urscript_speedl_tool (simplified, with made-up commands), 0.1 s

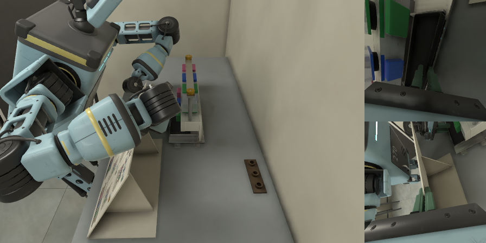R -134 443 571, -42 71 57, 87 50 1, 3. L -59 657 925, 72 69 0, -69 72 0, 13. Base. Camera 690, 0 60 80, 100 0 0

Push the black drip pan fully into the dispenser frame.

right: speedl(in_tool([0.000, 0.000, 0.000, 0.00, 0.00, 0.00]), a=5)
right: rq_move(254)
left: speedl(in_tool([-0.001, -0.048, 0.055, 0.00, 0.00, 0.00]), a=5)
left: rq_move(225)
set_base([0.000, 0.000, 0.00])
